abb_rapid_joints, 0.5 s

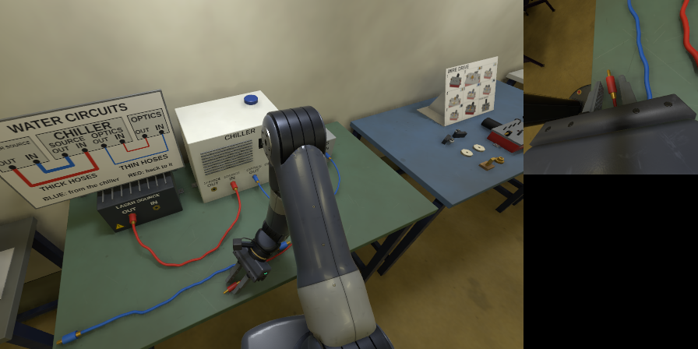R joints -10 60 110 -120 -51 -165, 302 197 20, -38 62 -69, 87 50 -3, 30. Torso joints 595. Base. Camera 21 145 772, 69 -8 -72, -11 -99 0
MoveAbsJ [-10.2,59.6,109.9,-119.7,-51.0,-165.0], vmax, fine, tool0;
g_MoveTo 30.3;
Set_torso [595.0];
Set_base [0.0,0.0,0.0];

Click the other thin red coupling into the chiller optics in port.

MoveAbsJ [-10.6,60.4,109.5,-119.4,-50.4,-164.8], vmax, fine, tool0;
g_MoveTo 0.3;
Set_base [-0.1,0.0,0.0];
